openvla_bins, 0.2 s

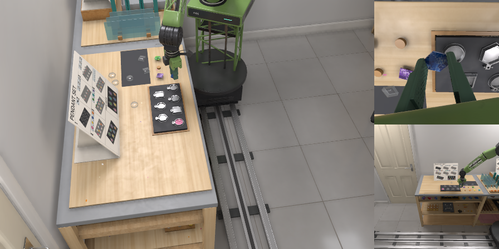R -62 -234 1924, 3 65 76, 39 69 -61, 32. Base. Camera 1359, -3 -66 -75

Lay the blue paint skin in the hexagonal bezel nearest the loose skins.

129 160 103 128 143 146 73 128 128 128
